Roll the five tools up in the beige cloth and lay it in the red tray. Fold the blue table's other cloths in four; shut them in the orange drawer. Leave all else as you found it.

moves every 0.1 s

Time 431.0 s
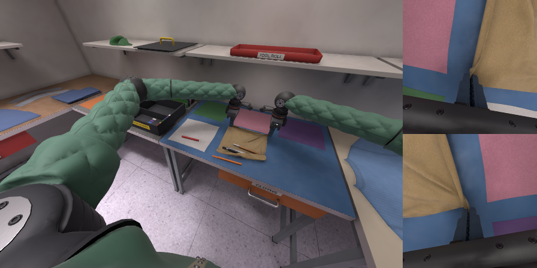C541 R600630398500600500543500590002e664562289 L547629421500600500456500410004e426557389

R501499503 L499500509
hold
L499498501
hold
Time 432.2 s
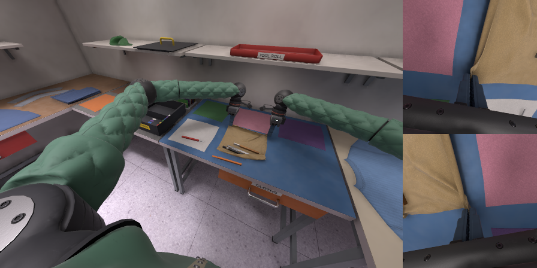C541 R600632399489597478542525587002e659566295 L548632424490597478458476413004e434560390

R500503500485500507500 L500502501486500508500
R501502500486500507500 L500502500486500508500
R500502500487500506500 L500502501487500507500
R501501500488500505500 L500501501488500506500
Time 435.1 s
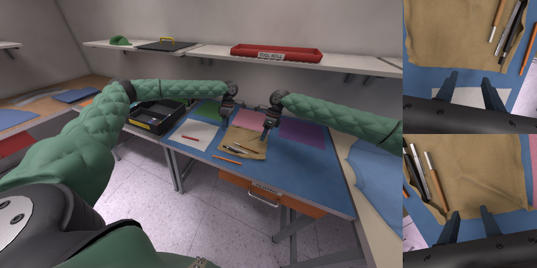C541 R582624384484597481550525583039e663563290 L534622402497596474454476415045e413558387

R482497482508503497500 L486494476506500494500e474500493
R482496481508503497503e504499495 L486494476506500494504e475499492
R482496481508503497500e503496496 L486494475506500494500e475502491
R482494482508504497503 L486493475506500493504e475501491
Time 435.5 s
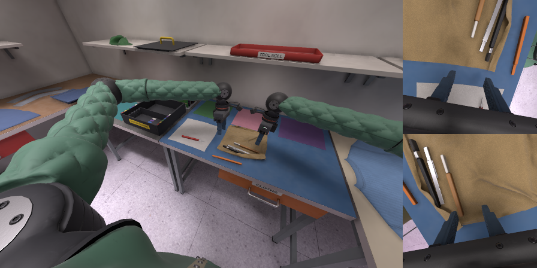C541 R574623377488599494555512583046e666562287 L528620393507598483452488413054e400557383

R483499482507503497500e501502498 L486497476505500494500
R486497485507502498500 L489494480505501495500e482503492
R489495489505502498500 L493493485504501496500
R492501490503502499500 L493500488502500498500
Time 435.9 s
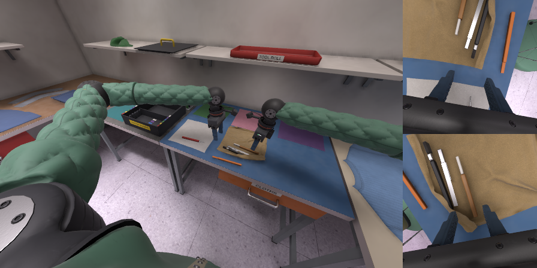C541 R568624371492600504559502581049e667562286 L523620385514599491451499413058e390558379

L497498494
R500498498501500500500
L501498499
hold
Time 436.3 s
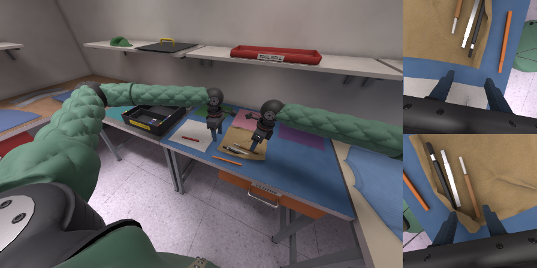C541 R567624370493600505559500581049e667562285 L522619383515598491451499413058e389558378

R500499499500500500497 L499498500
R498501501499499499500 L493499502501499500500
R497503503499498499489 L486500504501498501495
R495505506499497498500 L477502507502497503500
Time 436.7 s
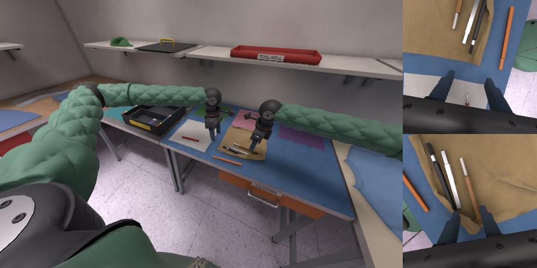C541 R566625371494600504558500581038e666562287 L519620385515599492452500412058e386558377

R495508508498497497492 L472502509502497504490
R494509508498497497500 L470502510502497504500
R494509508498497497494 L469502510502497504496
R495509507499496497500 L469502510502496504500
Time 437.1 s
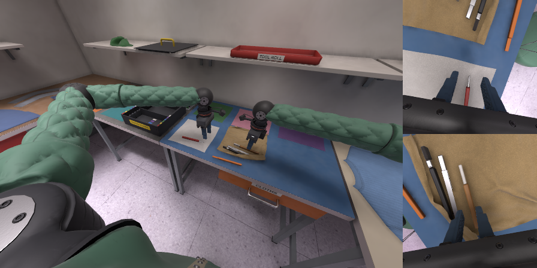C541 R564629374498600501554500584024e662563293 L507621389510599495456500410044e377558372

R496510505499497498500 L469502509502496504495e484497490
R498510502 L469502509502497504500e485496490
R499510500 L469502510502497504496
R500508499 L472502509502497504500
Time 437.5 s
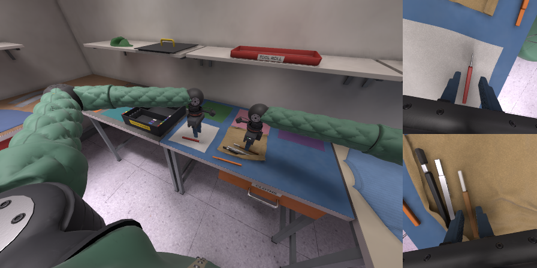C541 R563634376500600500552500585024e659565295 L494623393504600498461500408035e369557366

R500507499500500500476 L475502508501497504500
L481500506501498503500
L488500504501498502500
R501498499 L494499501
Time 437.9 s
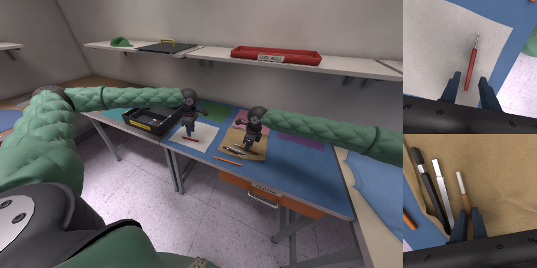C541 R563636376500600500552500585010e659566296 L486624397500600500464500407035e364557363

hold
hold
hold
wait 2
R498496501
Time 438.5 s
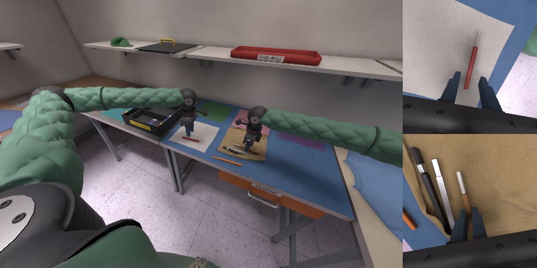C541 R563636376500600500552500585010e659566295 L485625397500600500465500406035e364557363

R495494504500499500500
R494495505500497500500
R494498504500495500500
R496501503501494500500
